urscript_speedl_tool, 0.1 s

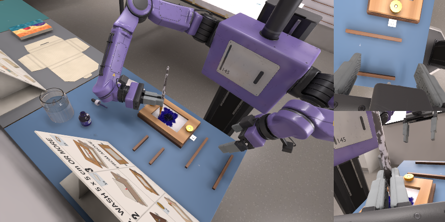R 40 491 440, 99 -1 -13, -13 0 -99, 11. L 277 481 290, -32 91 25, 62 0 79, 94. Base. Camera 1395, 10 78 62, 99 -13 0

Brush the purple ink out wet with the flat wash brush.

speedl(in_tool([0.000, 0.000, 0.000, 0.00, 0.00, 0.00]), a=5) # right
rq_move(255) # right
speedl(in_tool([0.000, 0.000, 0.000, 0.00, 0.00, 0.00]), a=5) # left
rq_move(1) # left
set_base([0.000, 0.000, 0.00])
